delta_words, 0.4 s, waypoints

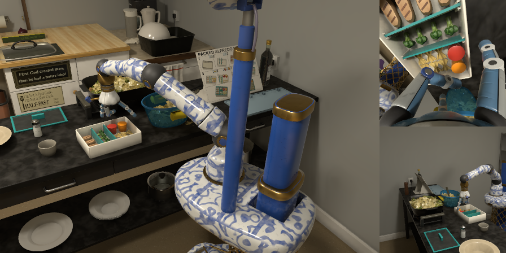R -342 767 1387, 4 100 -3, 25 2 97, 128, tips 0 29 108, 71 41 147, -91 53 134. Base. Camera 1690, 1 50 87, 100 -2 0

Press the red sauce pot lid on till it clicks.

R left 11 away 21 tipaway 2 ccw 18 tipleft 3 close 1t500500499i499500500m501499500 B500500500
